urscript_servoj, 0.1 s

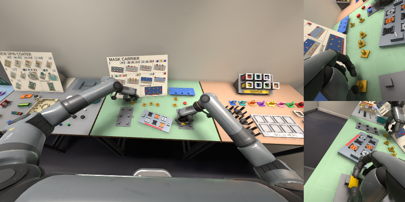R joints 10 43 -20 107 82 -86 -41, 426 -188 12, -33 5 -94, 21 98 -2, 9, tips 17 28 107, 25 63 108, 6 45 64, -13 42 57. L joints 39 52 -49 92 83 -52 -34, 597 164 30, 1 1 -100, -39 92 0, 8, tips 17 -29 108, 25 -64 109, 6 -44 75, -13 -40 67. Torso joints 720. Base. Camera 126 2 618, 62 2 -78, 3 -100 0
servoj([0.1729, 0.7499, -0.3434, 1.8693, 1.4338, -1.4949, -0.7106]) # right
rq_move(231) # right
set_thumb([0.017, 0.028, 0.107]) # right
set_index([0.025, 0.063, 0.108]) # right
set_middle([0.006, 0.045, 0.064]) # right
set_ring([-0.013, 0.042, 0.057]) # right
servoj([0.6873, 0.9145, -0.8577, 1.6088, 1.4531, -0.9106, -0.6006]) # left
rq_move(233) # left
set_thumb([0.017, -0.029, 0.108]) # left
set_index([0.025, -0.064, 0.109]) # left
set_middle([0.006, -0.044, 0.075]) # left
set_ring([-0.013, -0.040, 0.067]) # left
set_torso([0.720])
set_base([0.000, 0.000, 0.0000])

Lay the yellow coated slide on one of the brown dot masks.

servoj([0.1604, 0.7449, -0.3530, 1.9667, 1.3572, -1.4423, -0.6303]) # right
rq_move(255) # right
set_thumb([0.019, 0.035, 0.104]) # right
set_index([0.025, 0.058, 0.106]) # right
set_ring([-0.013, 0.043, 0.057]) # right
servoj([0.6865, 0.9156, -0.8567, 1.6092, 1.4546, -0.9104, -0.6022]) # left
set_thumb([0.017, -0.030, 0.107]) # left
set_base([0.000, 0.000, 0.0002])
